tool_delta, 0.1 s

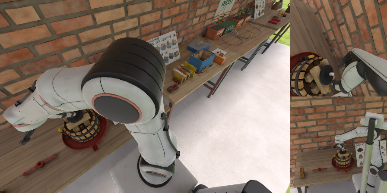R -419 571 367, 27 88 39, -80 -2 60, 30, tips 21 31 177, 21 103 178, 9 61 104, -14 56 93, -30 55 83. Base. Camera 862, 0 77 63, 100 0 0

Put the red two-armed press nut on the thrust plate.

R499500496500500500499t500499500i500499500m500500501r500500500l500500502 B500500500
